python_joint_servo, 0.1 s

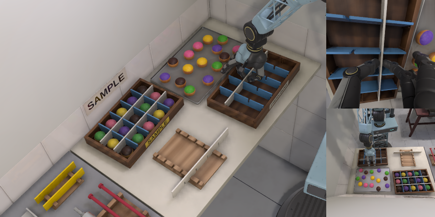R joints 16 17 -6 130 8 24 -21, 544 -177 55, 16 -3 -99, 98 -13 16, 5, tips 0 -14 176, 30 95 176, 0 14 177, -30 95 176. Torso joints 438. Base. Camera 39 1065 1508, 39 -51 -77, -87 -48 -13
arm.servo_j([0.279, 0.297, -0.098, 2.276, 0.142, 0.417, -0.367])
arm.gripper.move(0.005)
arm.move_thumb(0.000, -0.014, 0.176)
arm.move_index(0.030, 0.095, 0.176)
arm.move_middle(0.000, 0.014, 0.177)
arm.move_ring(-0.030, 0.095, 0.176)
torso.move(0.438)
base.move(0.000, 0.000, 0.000)

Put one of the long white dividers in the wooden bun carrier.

arm.servo_j([0.278, 0.295, -0.099, 2.275, 0.141, 0.419, -0.366])
arm.gripper.move(0.012)
arm.move_thumb(0.000, -0.019, 0.176)
arm.move_middle(0.000, 0.017, 0.178)
